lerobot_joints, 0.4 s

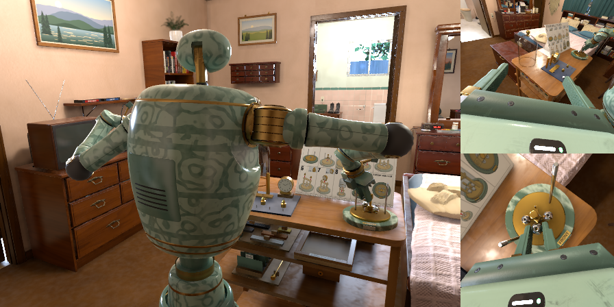R joints 85 63 -100 105 -154 78 64, 532 -392 98, 42 -25 -87, -51 -86 0, 21. L joints -38 35 78 123 -78 91 -85, 277 454 331, 77 -59 -26, -63 -77 -11, 110. Torso joints 319. Base. Camera -656 -623 537, 79 57 -23, 58 -82 -2
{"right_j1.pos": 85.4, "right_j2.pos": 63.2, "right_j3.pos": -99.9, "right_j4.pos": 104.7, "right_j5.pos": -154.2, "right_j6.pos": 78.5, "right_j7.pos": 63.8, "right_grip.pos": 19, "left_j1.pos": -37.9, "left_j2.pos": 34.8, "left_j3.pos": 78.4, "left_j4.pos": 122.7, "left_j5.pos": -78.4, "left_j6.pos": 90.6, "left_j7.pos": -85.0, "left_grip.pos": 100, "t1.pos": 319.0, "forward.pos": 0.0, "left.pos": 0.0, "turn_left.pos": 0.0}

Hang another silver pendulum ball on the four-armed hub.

{"right_j1.pos": 82.5, "right_j2.pos": 61.4, "right_j3.pos": -99.9, "right_j4.pos": 102.4, "right_j5.pos": -155.8, "right_j6.pos": 77.2, "right_j7.pos": 67.1, "right_grip.pos": 0, "left_j1.pos": -37.8, "left_j2.pos": 34.8, "left_j3.pos": 78.4, "left_j4.pos": 122.7, "left_j5.pos": -78.4, "left_j6.pos": 90.6, "left_j7.pos": -85.1, "left_grip.pos": 100, "t1.pos": 319.1, "forward.pos": 0.0, "left.pos": 0.2, "turn_left.pos": 0.0}
